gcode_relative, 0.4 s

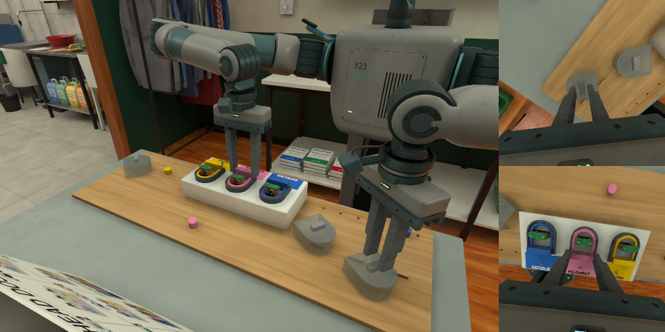R 469 -207 948, -1 0 -100, 12 -99 0, 51. L 558 147 935, 0 0 -100, -57 -83 0, 26. Camera 971 186 1327, -69 -52 -50, -59 81 -3

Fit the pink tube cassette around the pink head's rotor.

T1 G91 G1 X0.1 Y-0.5 Z-0.9 A0.0 B0.0 C0.0 S41.2
T2 G91 G1 X0.1 Y-0.2 Z0.0
